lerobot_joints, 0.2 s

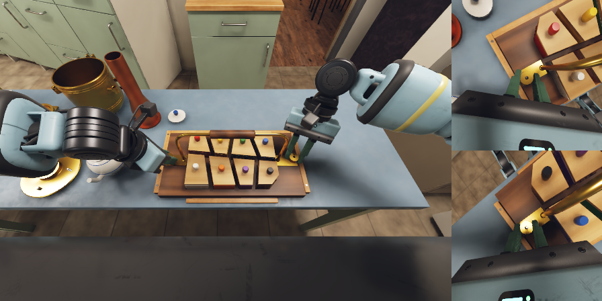R joints 107 44 -81 101 103 -94 -99, 447 -189 786, -38 17 -91, 41 91 0, 23. L joints 120 54 -102 133 61 -63 45, 443 157 786, 32 -26 -91, -65 -76 -1, 24. Torso joints 314. Base. Head 0 58. Camera 211 0 1199, 52 0 -85, 0 -100 0
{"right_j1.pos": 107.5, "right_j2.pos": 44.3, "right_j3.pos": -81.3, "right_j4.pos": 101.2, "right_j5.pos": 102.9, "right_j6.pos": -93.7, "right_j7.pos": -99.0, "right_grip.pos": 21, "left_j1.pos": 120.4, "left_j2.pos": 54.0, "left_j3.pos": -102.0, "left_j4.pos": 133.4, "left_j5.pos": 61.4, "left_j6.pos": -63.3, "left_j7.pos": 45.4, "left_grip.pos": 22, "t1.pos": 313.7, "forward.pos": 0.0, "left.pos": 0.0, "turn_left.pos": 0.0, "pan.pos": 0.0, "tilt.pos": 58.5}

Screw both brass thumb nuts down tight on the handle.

{"right_j1.pos": 105.6, "right_j2.pos": 51.6, "right_j3.pos": -79.9, "right_j4.pos": 108.1, "right_j5.pos": 102.1, "right_j6.pos": -82.2, "right_j7.pos": -73.3, "right_grip.pos": 0, "left_j1.pos": 122.2, "left_j2.pos": 56.0, "left_j3.pos": -103.1, "left_j4.pos": 129.2, "left_j5.pos": 73.0, "left_j6.pos": -56.7, "left_j7.pos": 17.0, "left_grip.pos": 0, "t1.pos": 313.3, "forward.pos": 0.1, "left.pos": -0.1, "turn_left.pos": 0.0, "pan.pos": -0.1, "tilt.pos": 58.4}
